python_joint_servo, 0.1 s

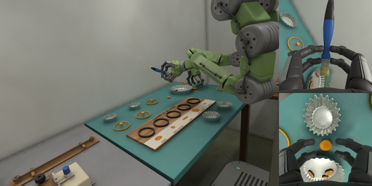R joints -3 -15 57 62 127 134 -26, 478 -191 25, -2 -6 -100, -93 36 0, 48, tips 18 -32 131, 18 31 131, -18 32 130, -18 -32 130. L joints -22 -37 27 123 132 53 -8, 508 136 205, 96 5 -28, 27 -43 86, 10, tips 18 15 130, 18 -11 130, -18 -18 130, -18 19 130. Torso joints 691. Base. Camera -169 890 413, 75 -59 -30, -65 -74 -15
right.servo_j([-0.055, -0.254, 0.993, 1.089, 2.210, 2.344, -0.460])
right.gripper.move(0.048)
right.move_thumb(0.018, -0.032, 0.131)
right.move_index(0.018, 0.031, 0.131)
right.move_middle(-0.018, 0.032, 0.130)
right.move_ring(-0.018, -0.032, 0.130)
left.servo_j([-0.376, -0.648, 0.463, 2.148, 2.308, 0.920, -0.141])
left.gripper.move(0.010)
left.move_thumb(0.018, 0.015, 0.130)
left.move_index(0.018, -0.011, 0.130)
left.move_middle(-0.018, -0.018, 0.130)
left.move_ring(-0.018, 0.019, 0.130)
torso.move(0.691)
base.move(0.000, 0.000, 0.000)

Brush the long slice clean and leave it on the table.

right.servo_j([-0.083, -0.270, 1.103, 1.047, 2.133, 2.442, -0.603])
right.move_index(0.018, 0.032, 0.130)
right.move_middle(-0.018, 0.032, 0.131)
right.move_ring(-0.018, -0.032, 0.131)
left.gripper.move(0.000)
left.move_thumb(0.018, 0.010, 0.127)
left.move_index(0.017, -0.001, 0.124)
left.move_middle(-0.019, -0.009, 0.125)
left.move_ring(-0.018, 0.009, 0.125)
